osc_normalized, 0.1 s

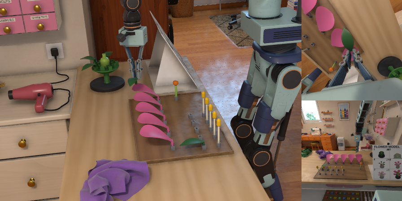R 597 189 931, 1 3 -100, 94 -34 0, 8. Base. Camera 650 1708 1527, -6 -90 -42, -99 10 -7

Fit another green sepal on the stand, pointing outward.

[0.076, -0.160, 0.021, 0.004, -0.010, 0.165, 1.00, 0.000, 0.000, 0.000]
